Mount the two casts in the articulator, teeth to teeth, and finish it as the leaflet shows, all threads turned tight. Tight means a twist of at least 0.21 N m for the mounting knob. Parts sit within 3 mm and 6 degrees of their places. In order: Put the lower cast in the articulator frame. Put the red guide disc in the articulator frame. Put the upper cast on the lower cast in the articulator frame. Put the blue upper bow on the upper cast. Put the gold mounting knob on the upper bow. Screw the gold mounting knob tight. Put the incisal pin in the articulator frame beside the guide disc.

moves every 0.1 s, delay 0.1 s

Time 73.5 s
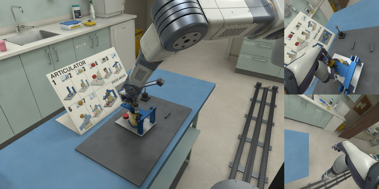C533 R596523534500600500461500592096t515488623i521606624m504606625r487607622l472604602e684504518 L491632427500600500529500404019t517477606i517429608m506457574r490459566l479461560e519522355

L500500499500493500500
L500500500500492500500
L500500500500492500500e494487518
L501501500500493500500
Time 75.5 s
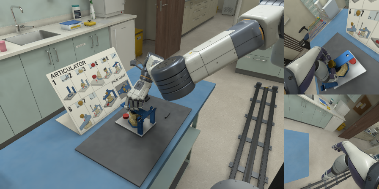C533 R596523534500600500461500592096t515488623i521606624m504606625r487607622l472604602e684504518 L492631425500600501556499583020t516477606i517429608m506457574r490459566l479461560e522564368

L500500502499470500500e493498520
hold
L499500499500498500500
hold
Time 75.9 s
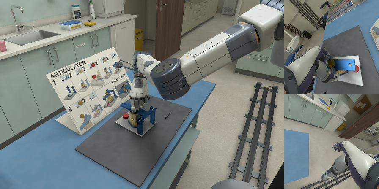C533 R596523534500600500461500592096t515488623i521606624m504606625r487607622l472604602e684504518 L493632426500600500512500599020t517477606i517429608m506457574r490459566l479461560e521567376

L500500501t501495500i501505500
L500500501500501501500
L500500501500502500500
L500500500500504500500t500502500i500505500
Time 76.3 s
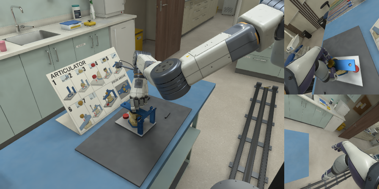C533 R596523534500600500461500592096t515488623i521606624m504606625r487607622l472604602e684504518 L493631426500600500513500599015t517475607i518432608m506457574r490459566l479461560e521567376

L500500500501506500500i500502500
L500500500501513500500t500498499i500504499l500500499
L499500500500523500500t500492497i501507496m500500497r500500497l500500497
L499501499500538500500t501488495i502511494l501500497
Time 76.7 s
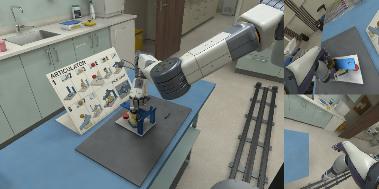C533 R596523534500600500461500592096t515488623i521606624m504606625r487607622l472604602e684504518 L492631426500600501523500597015t517475606i518435608m506457574r490459566l479461560e521566375

L499500499500551500500t501490496m500500497
L498499499500557501500t501488496i502512495m500500497r500500497l501499497
L498499499500558501500m500500497
L498500500500558500500m500500497r500500497
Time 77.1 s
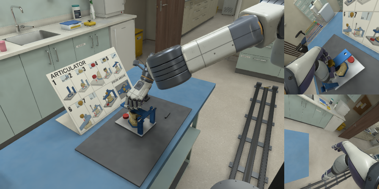C533 R596523534500600500461500592096t515488623i521606624m504606625r487607622l472604602e684504518 L492632426499600500578500562011t518472606i518436607m506457570r490459562l479461556e517551366

L498500501500558499500m500500497r500500497l500500498
L498500502500558500500
L498500502501558500500m500500497r499499497l500500498
L499500502501554499500
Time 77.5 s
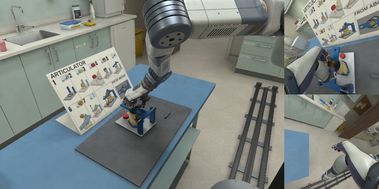C533 R597523534500600500461500592096t515488623i521606624m504606625r487607622l472604602e684504518 L491632426499600500599501483011t517472606i518436607m506456566r491459559l479460553e514522367

L499500501500549499500
L499500500500540500500m500499498r500499499l500499499
L500500499500524500500
L500500500500513499500
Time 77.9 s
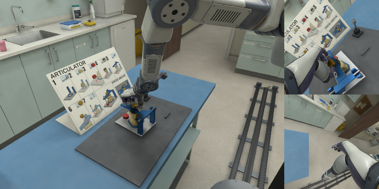C533 R596523534500600500461500592096t515488623i521606624m504606625r487607622l472604602e684504518 L491632427500600500563500423011t518472606i518435607m506456564r490459557l479460552e515513367

L500500501501509499500m500499499r500499499l500499499
L500500501501508500500
L500500501500508500500
L500500501500508500500
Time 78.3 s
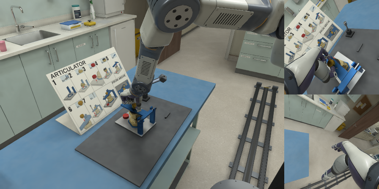C533 R596523534500600500461500592096t515488623i521606624m504606625r487607622l472604602e684504518 L491632427500600500550500413011t518472606i518435607m506455563r490458556l478458551e516514363

L500500501500508500500
L500500500500508500500
L500500500500508500500
L500500500500508500500
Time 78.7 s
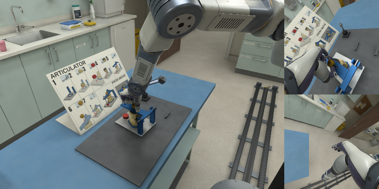C533 R596523534500600500461500592096t515488623i521606624m504606625r487607622l472604602e684504518 L491632427500600500539500408011t518472606i518435607m506455562r490457556l478458551e517517360

L500500500500508500500
L500500500500508500500
L500500500500509500500
L500501500500514500500
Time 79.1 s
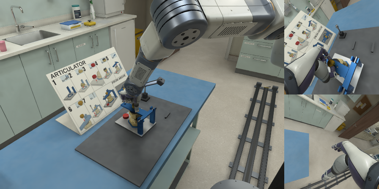C533 R596523534500600500461500592096t515488623i521606624m504606625r487607622l472604602e684504518 L491632427500600500528500404011t518472606i518435607m506455562r490457556l478458551e519522355

L500500501500523500500
L501500501501530500500
L501500501501533500500
L501500501500541500500
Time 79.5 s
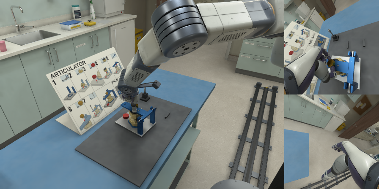C533 R596523534500600500461500592096t515488623i521606624m504606625r487607622l472604602e684504518 L491632427500600500498500400011t518472606i518435607m506455562r490457556l478458551e519527355

L501501502500552500500
L501500502500557500500
L502500501500558500500
L502501501499558500500
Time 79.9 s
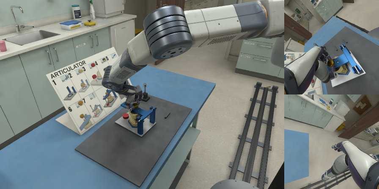C533 R596523534500600500461500592096t515488623i521606624m504606625r487607622l472604602e684504518 L491632427500600500435500424011t518472606i518435608m506455562r490457556l478458551e514532366

L502500500499559500500e491513543
L502500499499558500500
L502501499499558500500
L501501499499554501500
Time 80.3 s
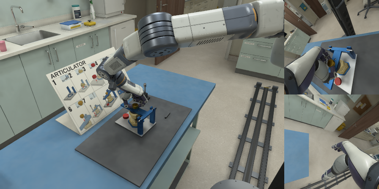C533 R596523534500600500461500592096t515488623i521606624m504606625r487607622l472604602e684504518 L492632428500600501400500498011t518472606i518435608m506455562r490457556l478458551e511537382

L501500499499547501500e498499520
L501500499499529501500
L500500500499512500500
hold
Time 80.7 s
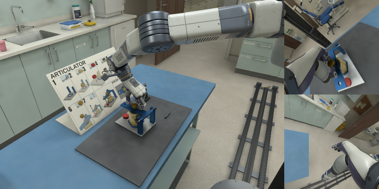C533 R596523534500600500461500592096t515488623i521606624m504606625r487607622l472604602e684504518 L492632427500600500419500559011t518472606i518435608m506455562r490457556l478458551e510538390

hold
L500500500500499500500t500492496i502511495
L500500500500496500500t500497499i501504499
L500500500500489501500t500501500i500499500
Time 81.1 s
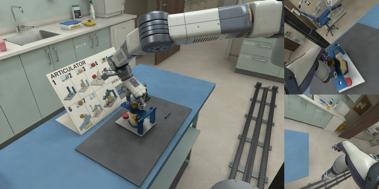C533 R596523534500600500461500592096t515488623i521606624m504606625r487607622l472604602e684504518 L492632427500600499420501560012t518472606i518435608m506455562r490457556l478458551e510538391

L500500500501479501500t500503501i500497500
L500501500501463500500t499505500i499496500
L499501500500449500500t499506500i499495499m500501505r500502503l500501501
L498500499500442500500t499505499m500501506r500502506l501502505
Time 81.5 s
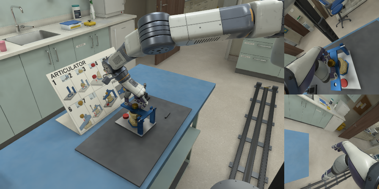C533 R596523534500600500461500592096t515488623i521606624m504606625r487607622l472604602e684504518 L492632428499600500403500523017t517476607i517432608m506455562r490457556l478458551e510538387

L498499500501441500500t500501500i500498500m500500506r500502506l500502504
L498499499501441500500t500499500m500500506r500500503l501502504
L499499500501441500500m500500505r500500502l500501504
L499500499501440500500m500501505r500500502
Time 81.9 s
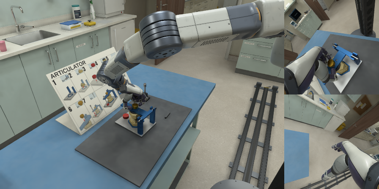C533 R596523534500600500461500592096t515488623i521606624m504606625r487607622l472604602e684504518 L491632428500600499418499442021t517478607i517429608m506456570r490460562l478461555e512535373

L499500499501441500500l500499503
L499499498501445500500r500500502l501500502e514484466
L500499499501450501500r500500502
L501500499501461501500r500500502
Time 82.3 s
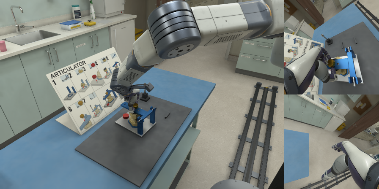C533 R596523534500600500461500592096t515488623i521606624m504606625r487607622l472604602e684504518 L491632427501600499487499401020t517477607i517429608m506456574r490460564l479461559e518528358

L501500500500477500500
L500499501500489500500
L500500501500493500500
L500500500500493500500
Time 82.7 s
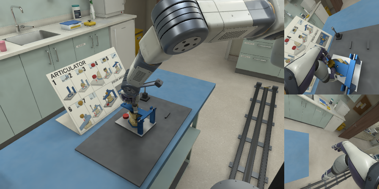C533 R596523534500600500461500592096t515488623i521606624m504606625r487607622l472604602e684504518 L491632427501600500518499402020t517477607i517429608m506456574r490460566l479461560e519524354

L500500499500493500500
L500500499500493501500
L500500499500492501500
L500500500500492500500
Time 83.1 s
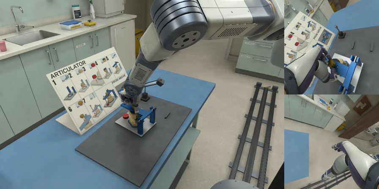C533 R596523534500600500461500592096t515488623i521606624m504606625r487607622l472604602e684504518 L491632427500600500529500404020t517477607i517429608m506456574r490460566l479461560e519522355

L499500500500493500500
L500499500500493500500
L500500500500493500500e495488514
L500500500500493500500
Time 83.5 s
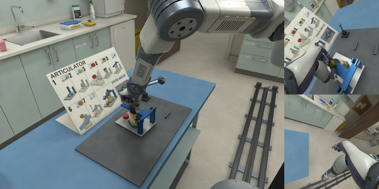C533 R596523534500600500461500592096t515488623i521606624m504606625r487607622l472604602e684504518 L491631427500600500539500408020t517477607i517429608m506456574r490460566l479461560e518518359

L501501500500493500500
L501501500500493500500
L500500500500492500500
L500499500500486500500
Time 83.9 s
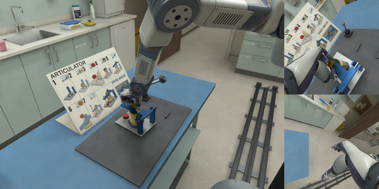C533 R596523534500600500461500592096t515488623i521606624m504606625r487607622l472604602e684504518 L491632427500600500548500412020t517477607i517429608m506456574r490460566l479461560e516514364

L500500499500477500500
L501501499500470500500
L500500500500466500500
L500500500500457500500
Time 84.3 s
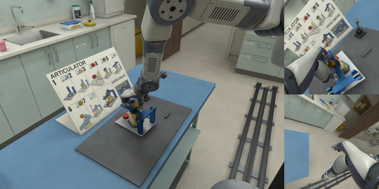C533 R596523534500600500461500592096t515488623i521606624m504606625r487607622l472604602e684504518 L491632427500600501576500435020t517477607i517429608m506456574r490460566l479461560e515512370

L501501499500447500500e496526498
L502501498500444500500
L501500497499445500500e508573470
L501500498500445499500
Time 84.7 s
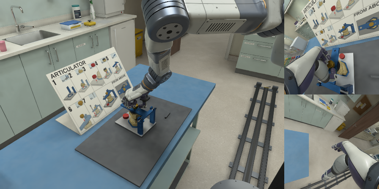C533 R596523534500600500461500592096t515488623i521606624m504606625r487607622l472604602e684503518 L491632426499600501600501503020t517478607i517429608m506456574r490460566l479461560e513522369

L502501499500445499500
L502501501500443499500
L502501504500442500500
L502501505499445500500e511547535
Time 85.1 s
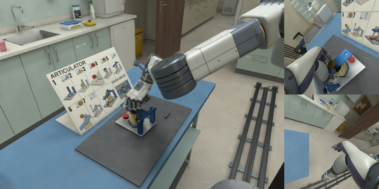C533 R596522534500600500461500592096t515488623i521606624m504606625r487607622l472604602e684504518 L492631425501600501567499575020t517478607i517429608m506456574r490460566l479461560e521558364

L501501504499451500500e497514533
L499500502499466501500e491495522
L499499500500484501500
hold
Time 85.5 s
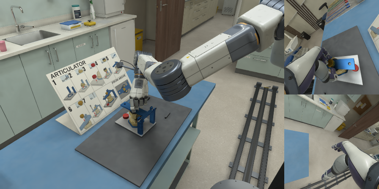C533 R596523535500600500461500592096t515488623i521606624m504606625r487607622l472604602e684504518 L492632427500600500513500599020t517478607i517429608m506456574r490460566l479461560e522568376

L500500500500500500500
hold
Lt500497500i500503500
L499500500500501500500t501495500i501505500
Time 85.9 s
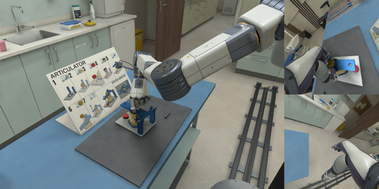C533 R596523534500600500461500592096t515488623i521606624m504606625r487607622l472604602e684504518 L493632426500600500512500599020t517478607i517429608m506456574r490460566l479461560e521568376

L499500500500502500500
L500500500500503500500i501505500
L500500500500505500500t500503500i500505500
L500500500500512500500t500502499i500501499
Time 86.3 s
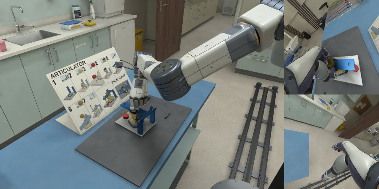C533 R596523534500600500461500592096t515488623i521606624m504606625r487607622l472604602e684504518 L492632427500600500515500599013t517474607i518434608m506456574r490460566l479461560e521568376

L500500500500521500500t500496498i501505497m500500498r500500499l500499498
L499500499500535500500t500490496i501509495m500500497r500500497l500500497
L499500499500548500500t501488496i502511495m500500497
L499500499500556500500m500500497r500500497l501500497
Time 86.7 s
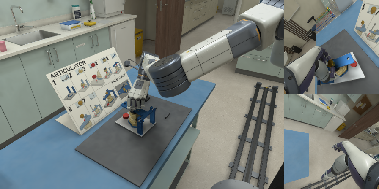C533 R596523534500600500461500592096t515488623i521606624m504606625r487607622l472604602e684504518 L492632426500600500552500585012t517473606i518436607m506456572r490460564l479461558e520562372

L499500499500558500500t501488496i502512495m500500497r500500497
L498500500500558500500m500500497l501499498
L498500501501558500500t500489496m500500497r500500497l500500498
L498500501501558500500
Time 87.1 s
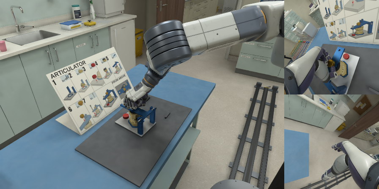C533 R597522534500600500461500592096t515488623i521606624m504606625r487607622l472604602e684504518 L491632426499600500598501518011t518472606i518436607m506456568r490460561l479460555e516538364

L498500502500558499500m500500497r500499497l500500498e499445513
L499500502500555499500
L499500501501550499500m500500497l500499498
L499500500501543500500r499499498
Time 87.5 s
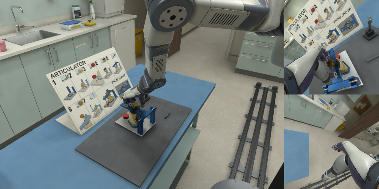C533 R597523534500600500461500592096t515488623i521606624m504606625r487607622l472604602e684504518 L491632427500600500581500441011t518472606i518436607m506456565r491459558l479460553e515515368

L499500499500528500500
L500500500500515500500m500499499r499499499l500499499
L500500501500508500500
L500500501500507500500
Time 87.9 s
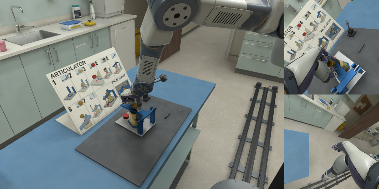C533 R596523534500600500461500592096t515488623i521606624m504606625r487607622l472604602e684504518 L491632427500600500554500416011t518472606i518436607m506456563r490458556l478459551e516514365

L500500501501508499500
L500500501501508499500
L500500501500508500500
L499500500500508500500
